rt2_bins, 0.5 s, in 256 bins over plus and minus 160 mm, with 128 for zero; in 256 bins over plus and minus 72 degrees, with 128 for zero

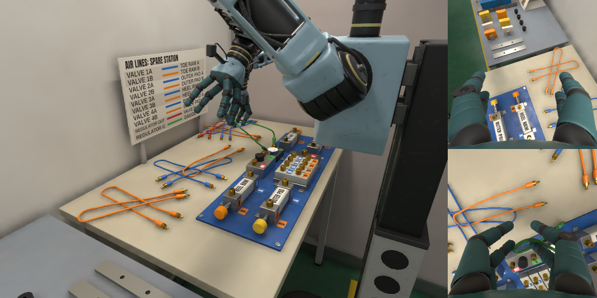R 468 -170 159, 11 -5 -99, -44 -90 -1, 25, tips 18 -21 131, 19 21 131, -19 20 131, -19 -21 131. L 346 202 314, 22 60 -77, 94 -35 0, 112, tips 19 66 131, 19 -66 131, -19 -66 131, -19 66 131. Base. Camera -11 738 495, 47 -79 -40, -86 -50 -2

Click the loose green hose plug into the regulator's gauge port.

0 123 120 170 128 128 128 197 128 128 128 128 128 128 128 128 128 128 128 128 128 128 128 128 128 128 0 128 128 128 128 128 128 128 128 128 128 128 128 128 128 128
